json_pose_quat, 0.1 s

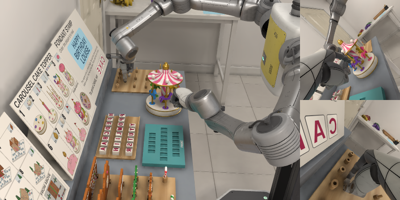R 710 -289 925, 0 0 -100, 5 -100 0, 3, tips 16 37 135, 17 65 137, 7 47 80, -11 44 71. L 472 117 1009, 30 -34 -89, -28 86 -42, 0, tips 27 -85 102, 31 -119 131, 5 -44 70, -10 -41 63. Base. Camera 559 1314 1768, 1 -86 -51, -100 -3 3
{"right": {"position": [0.710, -0.289, 0.925], "rotation": [0.002, 1.000, 0.025, 0.000], "gripper": 0.003, "thumb": [0.016, 0.037, 0.135], "index": [0.017, 0.065, 0.137], "middle": [0.007, 0.047, 0.080], "ring": [-0.011, 0.044, 0.071]}, "left": {"position": [0.472, 0.117, 1.009], "rotation": [0.119, -0.173, 0.957, -0.199], "gripper": 0.000, "thumb": [0.027, -0.085, 0.102], "index": [0.031, -0.119, 0.131], "middle": [0.005, -0.044, 0.070], "ring": [-0.010, -0.041, 0.063]}, "base": [0.000, 0.000, 0.000]}

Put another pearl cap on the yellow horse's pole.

{"right": {"position": [0.710, -0.288, 0.924], "rotation": [0.001, 1.000, 0.026, 0.000], "gripper": 0.000, "thumb": [0.017, 0.041, 0.133], "index": [0.018, 0.057, 0.134], "middle": [0.007, 0.047, 0.079], "ring": [-0.011, 0.044, 0.070]}, "left": {"index": [0.031, -0.118, 0.131], "middle": [0.005, -0.043, 0.070]}}
